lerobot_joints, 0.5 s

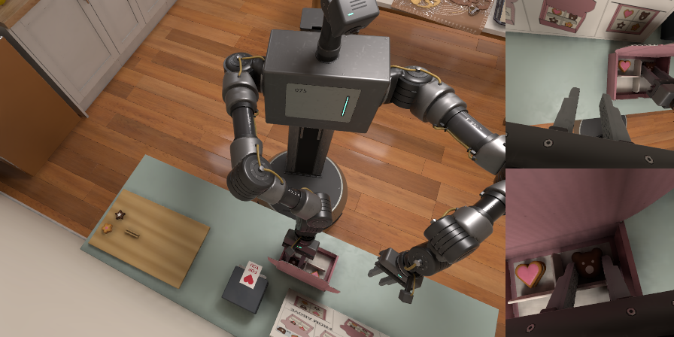R joints 96 -11 -124 88 -68 -20 27, 566 -17 24, 48 -14 -86, -29 -96 0, 33. L joints 106 38 -105 94 -62 15 -57, 600 222 184, 16 -33 -93, -46 -86 22, 28. Torso joints 754. Base. Camera 768 -51 1181, -42 -13 -90, -16 98 -7
{"right_j1.pos": 95.8, "right_j2.pos": -10.6, "right_j3.pos": -124.5, "right_j4.pos": 87.8, "right_j5.pos": -68.0, "right_j6.pos": -20.1, "right_j7.pos": 27.3, "right_grip.pos": 30, "left_j1.pos": 105.6, "left_j2.pos": 38.3, "left_j3.pos": -105.1, "left_j4.pos": 93.7, "left_j5.pos": -62.3, "left_j6.pos": 14.6, "left_j7.pos": -56.9, "left_grip.pos": 26, "t1.pos": 753.7, "forward.pos": 0.0, "left.pos": 0.0, "turn_left.pos": 0.0}

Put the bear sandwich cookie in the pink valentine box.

{"right_j1.pos": 94.2, "right_j2.pos": -10.0, "right_j3.pos": -123.4, "right_j4.pos": 87.1, "right_j5.pos": -68.8, "right_j6.pos": -21.7, "right_j7.pos": 26.2, "right_grip.pos": 44, "left_j1.pos": 105.5, "left_j2.pos": 38.1, "left_j3.pos": -105.2, "left_j4.pos": 93.4, "left_j5.pos": -62.2, "left_j6.pos": 14.7, "left_j7.pos": -57.1, "left_grip.pos": 26, "t1.pos": 754.2, "forward.pos": 0.0, "left.pos": 0.0, "turn_left.pos": 0.0}
